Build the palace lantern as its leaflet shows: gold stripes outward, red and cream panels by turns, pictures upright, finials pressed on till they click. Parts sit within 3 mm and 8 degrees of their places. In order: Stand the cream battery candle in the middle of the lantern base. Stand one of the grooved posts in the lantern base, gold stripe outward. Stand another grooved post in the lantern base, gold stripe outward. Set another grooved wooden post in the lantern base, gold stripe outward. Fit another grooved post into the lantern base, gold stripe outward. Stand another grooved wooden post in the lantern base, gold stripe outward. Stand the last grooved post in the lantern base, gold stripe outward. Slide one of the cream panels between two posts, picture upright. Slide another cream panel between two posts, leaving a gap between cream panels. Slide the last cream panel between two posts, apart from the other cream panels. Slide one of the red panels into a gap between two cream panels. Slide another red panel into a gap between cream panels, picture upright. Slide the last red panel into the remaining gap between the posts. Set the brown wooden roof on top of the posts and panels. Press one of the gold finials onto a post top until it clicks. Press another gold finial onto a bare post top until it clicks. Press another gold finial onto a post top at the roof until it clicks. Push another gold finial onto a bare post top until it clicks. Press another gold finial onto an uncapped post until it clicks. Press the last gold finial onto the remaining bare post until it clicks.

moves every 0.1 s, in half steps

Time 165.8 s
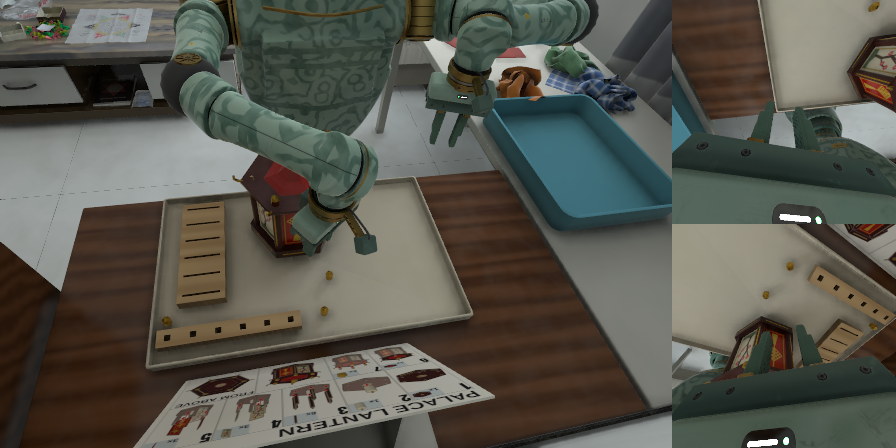C553 R502644342487599511436500423034e449592379 L563625395499600497401499515027e618581437

R553538541 L595512540506500499500
R524544522 L568506530
R505552507 L535502515504500496500
R500556500e500544498
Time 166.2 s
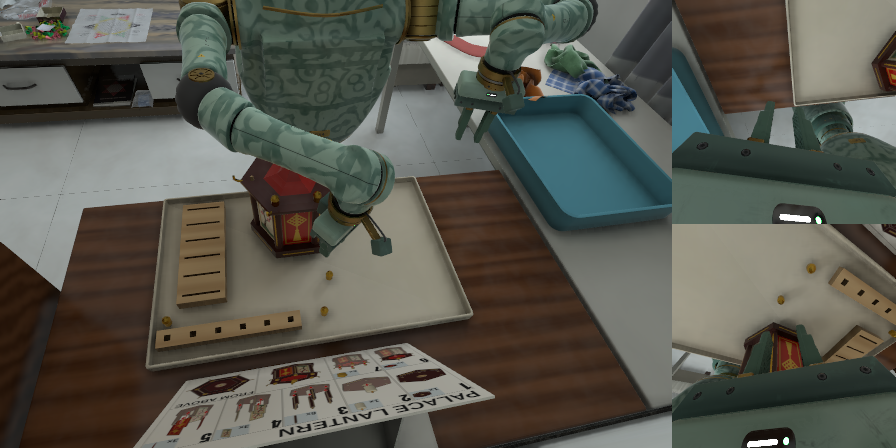C553 R507653346487599511436500423034e453598379 L575626399500600500401500515027e626585449

R500558500 L502502500
R500558502 L500500502500500500500
R498558502500500500500
R498558500
